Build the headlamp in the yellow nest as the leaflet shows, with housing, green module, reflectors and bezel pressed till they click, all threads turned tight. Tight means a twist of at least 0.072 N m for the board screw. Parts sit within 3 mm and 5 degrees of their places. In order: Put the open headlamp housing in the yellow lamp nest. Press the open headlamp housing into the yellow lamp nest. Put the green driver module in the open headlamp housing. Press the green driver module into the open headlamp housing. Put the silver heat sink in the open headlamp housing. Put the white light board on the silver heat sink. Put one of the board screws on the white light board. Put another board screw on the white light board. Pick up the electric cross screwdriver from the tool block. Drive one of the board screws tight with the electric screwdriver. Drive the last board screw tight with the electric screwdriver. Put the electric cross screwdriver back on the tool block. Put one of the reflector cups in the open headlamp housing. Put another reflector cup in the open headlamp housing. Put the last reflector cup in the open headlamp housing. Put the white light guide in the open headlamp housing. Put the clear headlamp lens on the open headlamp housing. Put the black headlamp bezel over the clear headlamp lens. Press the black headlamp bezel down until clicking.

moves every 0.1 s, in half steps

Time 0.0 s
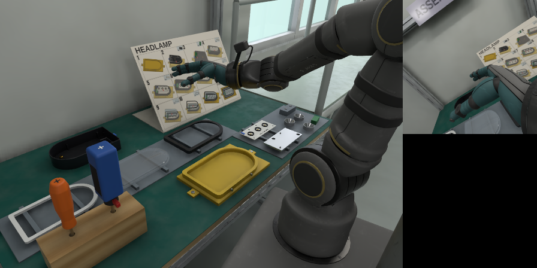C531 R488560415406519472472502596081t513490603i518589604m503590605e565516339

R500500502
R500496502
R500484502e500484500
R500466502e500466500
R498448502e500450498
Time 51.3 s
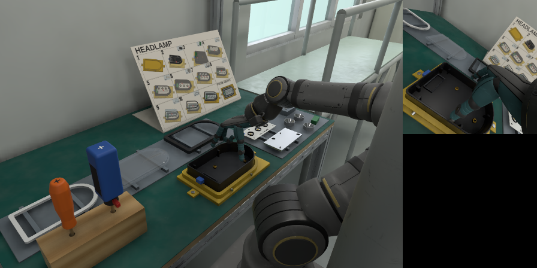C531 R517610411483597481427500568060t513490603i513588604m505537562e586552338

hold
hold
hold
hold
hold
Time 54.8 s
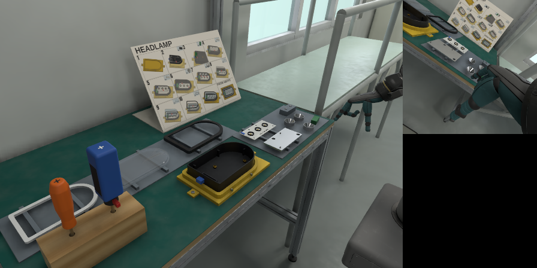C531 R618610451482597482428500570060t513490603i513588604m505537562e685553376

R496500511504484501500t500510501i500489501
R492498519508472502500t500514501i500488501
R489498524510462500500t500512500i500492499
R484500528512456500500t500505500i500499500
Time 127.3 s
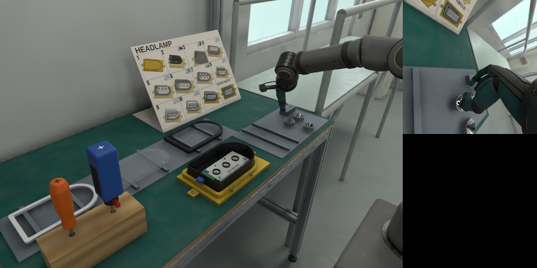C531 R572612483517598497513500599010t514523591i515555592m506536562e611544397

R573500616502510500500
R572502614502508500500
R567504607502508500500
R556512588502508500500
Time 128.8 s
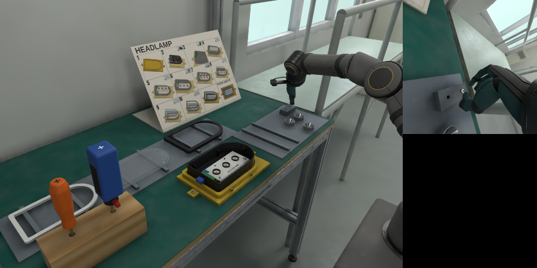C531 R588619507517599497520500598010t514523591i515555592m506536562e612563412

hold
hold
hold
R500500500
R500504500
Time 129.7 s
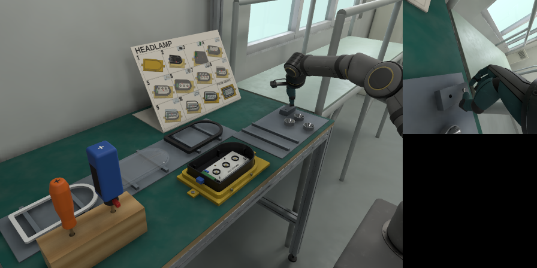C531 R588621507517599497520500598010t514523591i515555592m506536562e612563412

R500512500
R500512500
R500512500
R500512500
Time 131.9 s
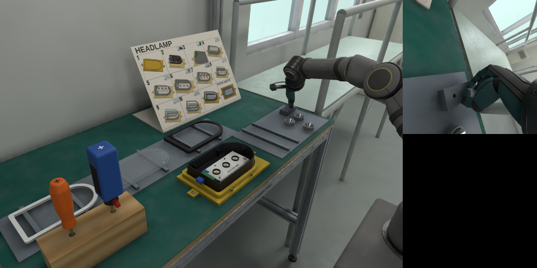C531 R588623507517599497520500598000t514530591i515548591m506536562e612563413

Rt500500499i500497500
Rt501501498i501494498m500500498
R502502500m500500497
Rt501503498
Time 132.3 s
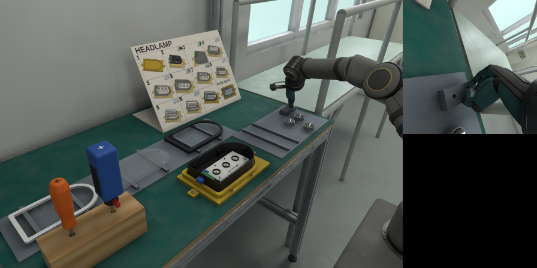C531 R588623507517599497520500598000t515530590i515547591m506537560e611563413

Rm500500497
hold
Rt500503499m500500497
hold
hold
Rm500501498
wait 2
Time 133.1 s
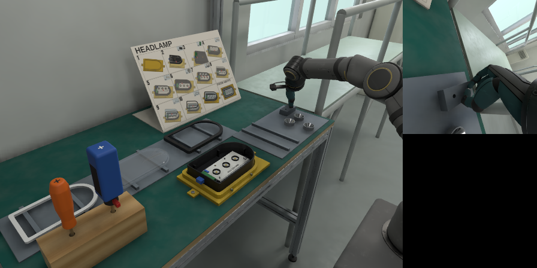C531 R588623507517599497520500598000t515530590i515547591m506537554e612563413

R500494500
R500486498
R500474500
R498462498
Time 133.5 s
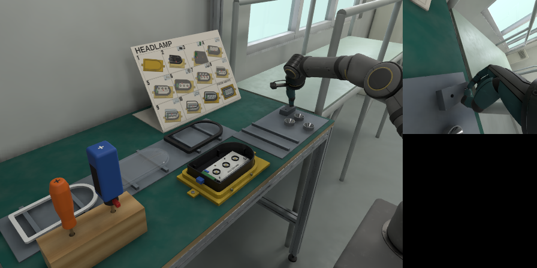C531 R588621507517599497520500598000t515530590i516547591m506538554e612563413

R490452488
R477450473
R454460444
R432472420
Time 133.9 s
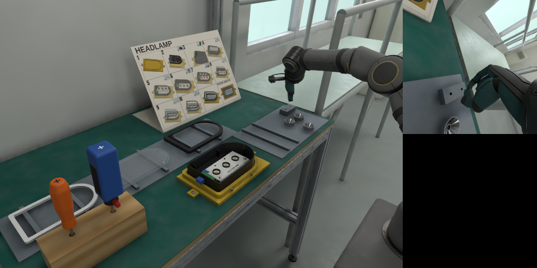C531 R583614502517599497520499598000t515529591i516547591m506538554e611558410

R418486399
R411494389498502500500e481446451
R408498386e478456455
R408498386e475464459
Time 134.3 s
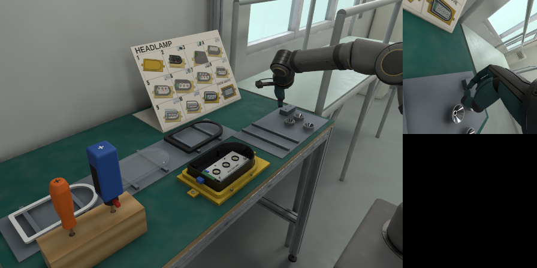C531 R571613487517599497520499598000t515529591i516547591m506538554e608549402

R406498386498500500500e471468458
R406500384e469474461
R406500384e468480465
R406500384e465488469
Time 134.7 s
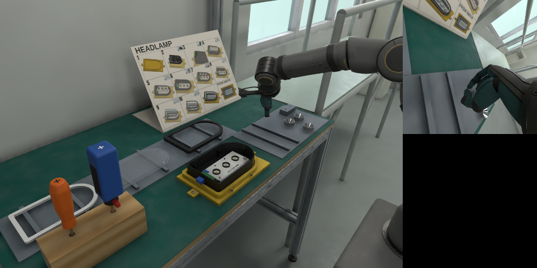C531 R554613466517599497520500598000t515529591i516547591m506538554e603544395

R408500386e463492472
R408500386e460498474
R408500386e456502477
R406498386e453508479
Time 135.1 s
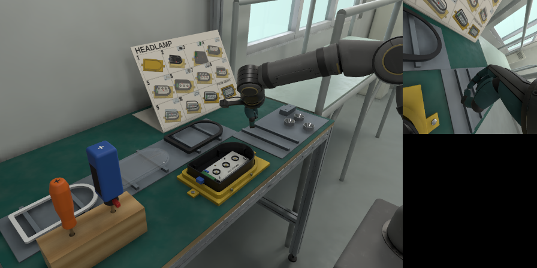C531 R539613447517598497520500598000t515529591i516547591m506538554e597543391

R406498386e449514480
R406498386e445518481
R408500386
R410502387
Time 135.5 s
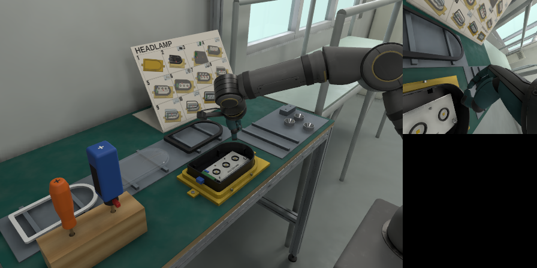C531 R524612429517598497520500598000t515529591i516547591m506538554e589545387

R413504392
R419510401
R439522425
R460532452
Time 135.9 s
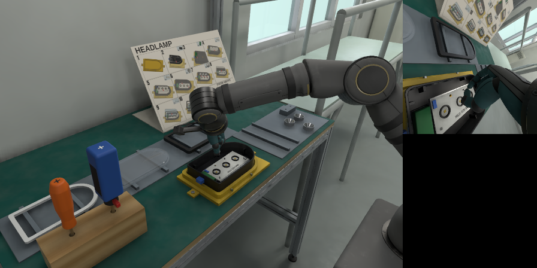C531 R512615414517598496520500598000t515529591i516547591m506538554e579551383

R482536476
R494534491
R498524498
hold
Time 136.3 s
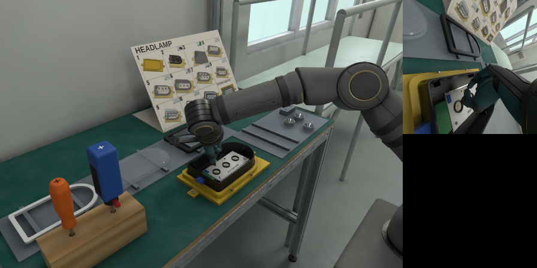C531 R510620412517598496520500598000t515529591i516547591m506538554e576553382

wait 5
R502498502
hold
hold
R504502503
R506504501
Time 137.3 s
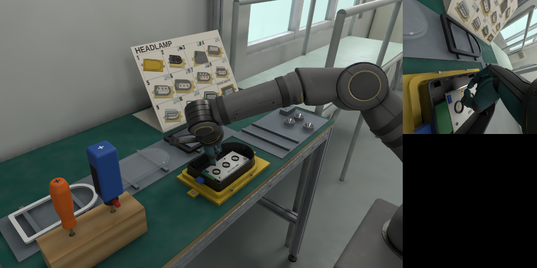C531 R510620412517598496520500598000t515529591i516547591m506538554e576553383

R506506501
R504508501
R502508502
R500508502
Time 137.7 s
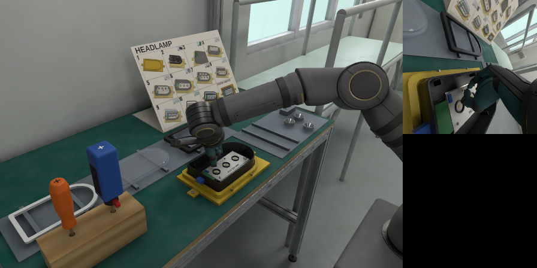C531 R511621412517598496520500598000t515529591i516547591m506538554e576553383

hold
R500502500
hold
hold
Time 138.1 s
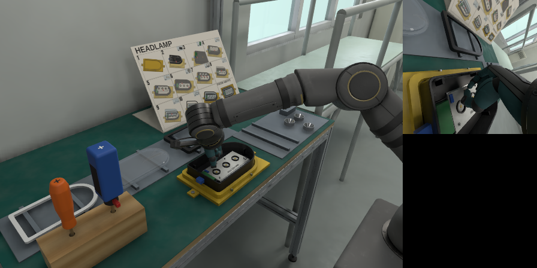C531 R511622412517598496520500598000t515529591i516546591m506538554e576554383

hold
R502500502
R502502502
R502504502
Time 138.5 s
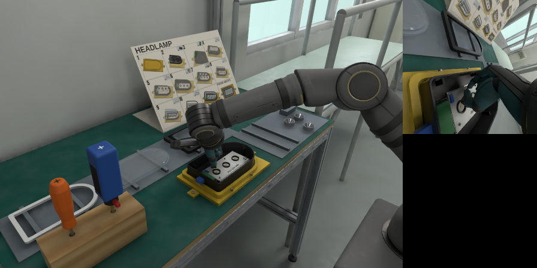C531 R511622412517598496520500598000t515529591i516546591m506538554e576554383

hold
hold
R500504500
hold
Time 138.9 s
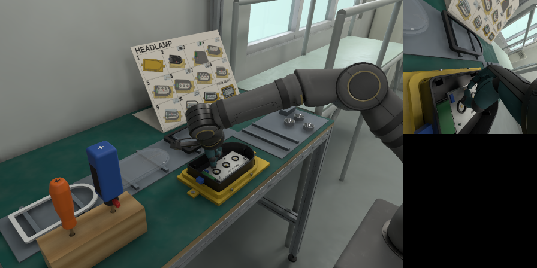C531 R511622412517598496520500598000t515529590i516547591m506538554e575554383

hold
hold
R500500502
hold
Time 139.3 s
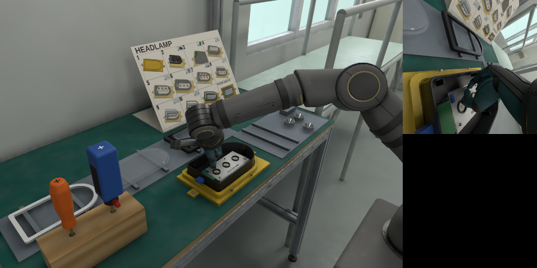C531 R511622412517598496520500598000t515529590i516546591m506538554e575554383

hold
R502500500
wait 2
Rt500502499i500498499
Rt500499500i500501500
hold
Rt500498500i500502500
Rt500497500i499505500m500500502
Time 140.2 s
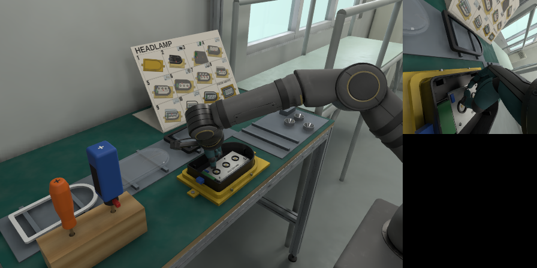C531 R511622412517598496520500598002t515528590i516548591m506538554e575554383

Rt500498500m500499504
Rm500499506
hold
R502486502m499500504
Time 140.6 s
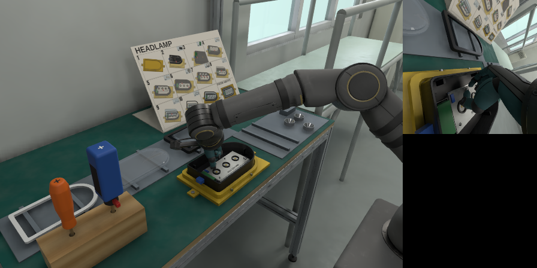C531 R511622412517598496520500598005t515527590i515552591m506536560e575554383

R502466500
R502450500
R502442500m500500501
R502454500
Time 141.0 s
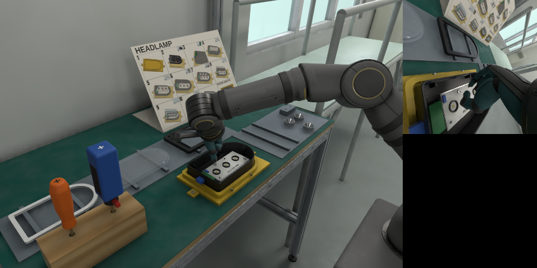C531 R511616412517598496520500598005t515526590i515552591m505536562e577552382

R502470502
hold
hold
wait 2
Rt500499501i500501502m500500501
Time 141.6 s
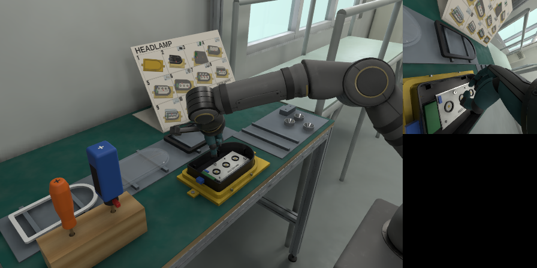C531 R511613412517598496520500598005t515526590i515552591m505536562e577551381

Rt500493508i499510510m499501512
Rt500480514i499522514m499512530
Rt499471512i502531510m499538540
Rt500471505i506525503m501546530
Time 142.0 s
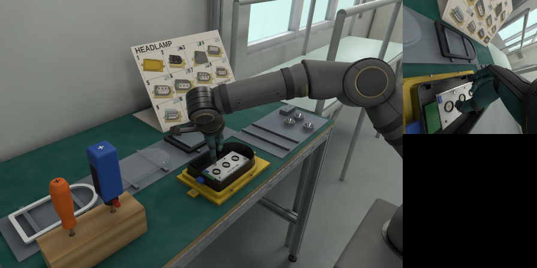C531 R511613412517598496520500598053t514503605i515581606m504557600e577551381

Rt498481500i505513499m501541513
Ri504505498m501523501
hold
hold
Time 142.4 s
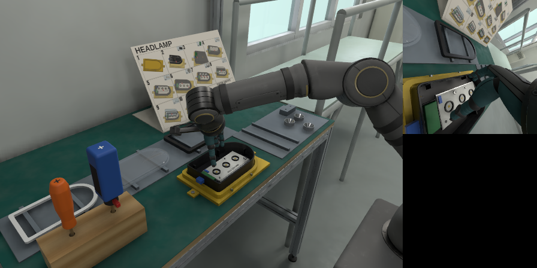C531 R511613412517598496520500598081t513490603i520586605m505589605e577551381

R494490497499494506500t500505501i500499500m500498500
R491482496495488513500t500509501i500496500m500494500
R483468491493480523500i500497500
R480460490492476529500t500505500i500500499m500494500
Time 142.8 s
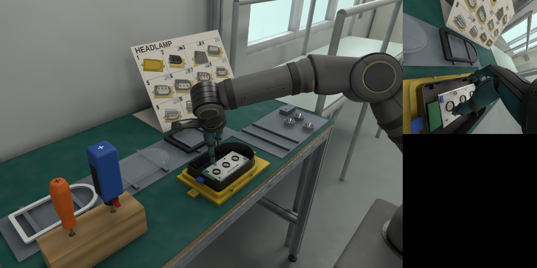C531 R509611411512599495515503599072t513498605i519580607m505584605e580549381

R474454489489472535500i501502498m500495500
R472450488488470539500
R472450486488470539500t500501500i500506498m500499500
R472450486488470539500t500507501i500502500m500496500
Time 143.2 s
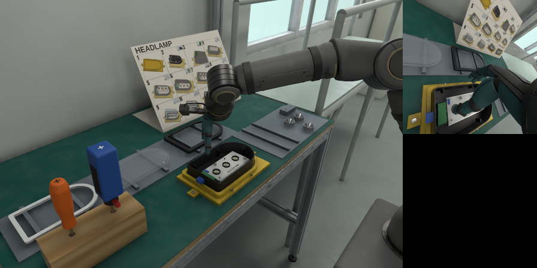C531 R504603409493599490498510599069t513500604i520582605m505579605e588542381

R472452486489470537500t500499500i500497500m501500500
R474456489489472535500t500498500e547478501
R479462492492476531500m500501500e538484503
R485470495493482523500
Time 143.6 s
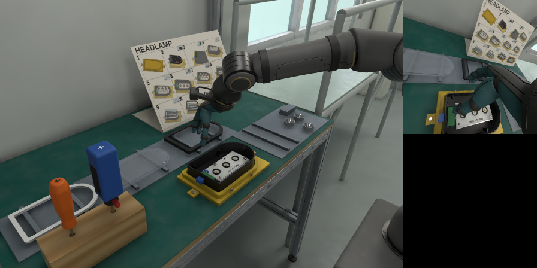C531 R499596407477596482480513597067t513500605i520579605m506579605e595538380

R489478496495488517500
R493486497496490511500
R496492499
hold
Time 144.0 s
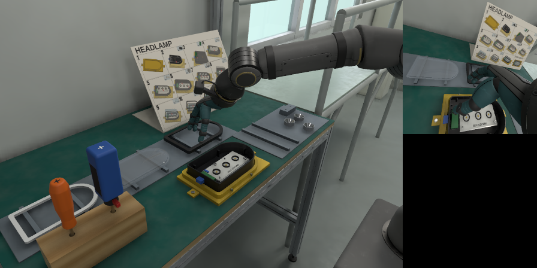C531 R497593406470593478473514595067t513499605i520579605m505579605e598537380

R500498502500500502500
hold
hold
hold
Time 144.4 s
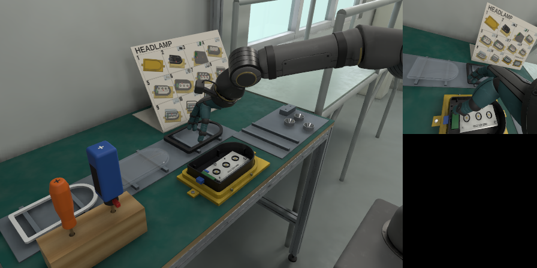C531 R497593406469593478473514595067t513499605i520579605m505579605e598537380

B499504500
B497514500
B493529500
B490543500
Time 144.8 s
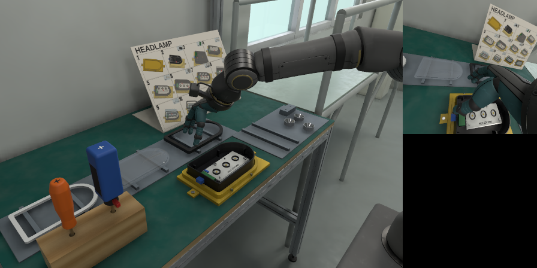C531 R493593399469593478473514595067t513499605i520579605m505579605e596537375

B487552500
B486557501
B487557501
B488551500
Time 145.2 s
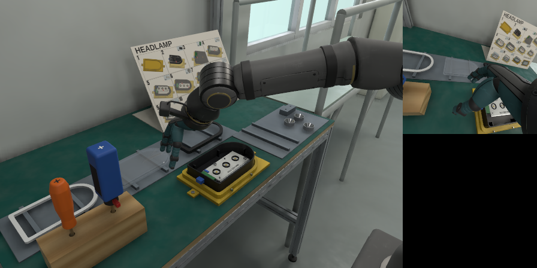C531 R481593378469593478473514595067t513499605i520579605m505579605e584537355

B490541500
B493528500
hold
hold
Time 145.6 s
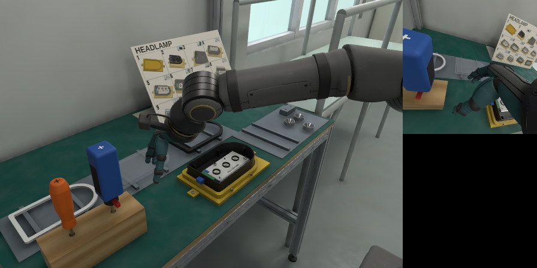C531 R476593369470593478473513595067t513499605i520579605m505579605e578537344

hold
hold
hold
hold
hold
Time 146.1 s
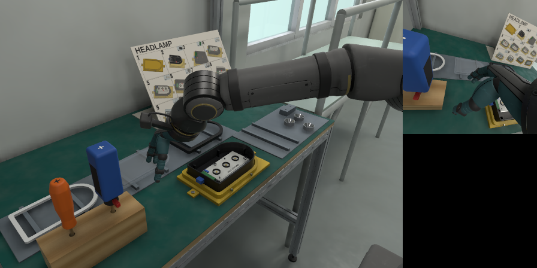C531 R476593370469593478473514595067t513499605i520579605m505579605e578537344

R496492499499496506500
R492484498498492512500
R487476495494484519500
R483470495491480525500
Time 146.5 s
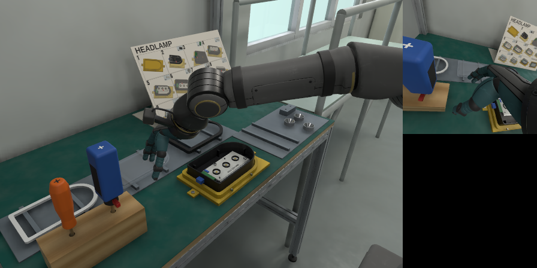C531 R475591369465590475467513593067t513499605i520579605m505579605e579536344

R477464492490476529500
R475462491490474533500
R475462491492474533500
R475460493492474533500
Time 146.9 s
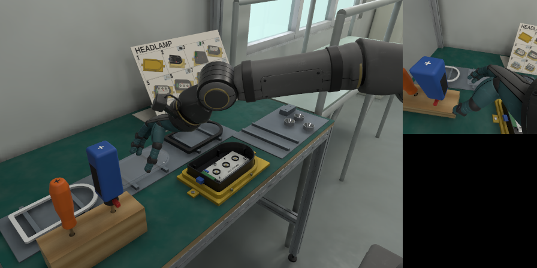C531 R471585367454582464452511587067t513499605i520579605m505579605e583536347

R475460493490474533500
R475460493490474533500
R475462493490476533500
R477464493492478531500
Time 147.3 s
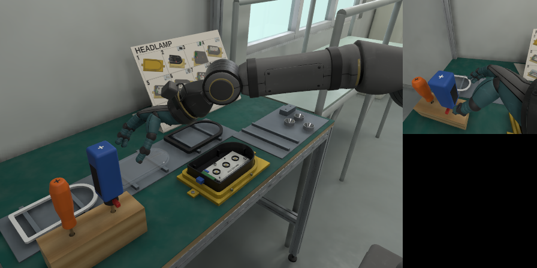C531 R466578365447571453439506579067t513499605i520579605m505579605e586539353

R481470494493480525500
R487476495494484519500
R490484498495488515500
R492488498496492511500
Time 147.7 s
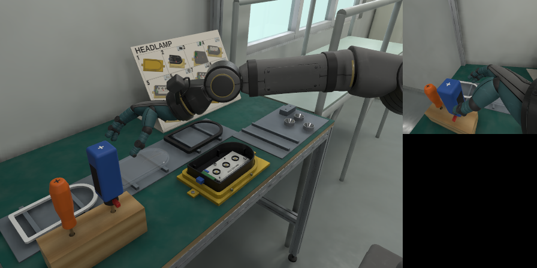C531 R464574364444563447432501573067t513499605i520579605m505579605e587543360

hold
hold
R500498500
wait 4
R500500500
hold
hold
